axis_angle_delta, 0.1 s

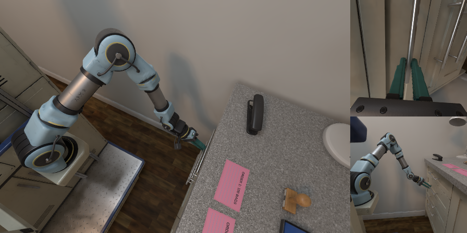R 493 -644 34, 0 -82 -58, -1 58 -82, 12. Camera 194 -588 805, 45 18 -87, 44 -89 4

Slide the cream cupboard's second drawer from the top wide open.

position: 0.0 0.4 -0.1; rotation: 0.07 0.88 0.46 0.3; gripper: 0.0
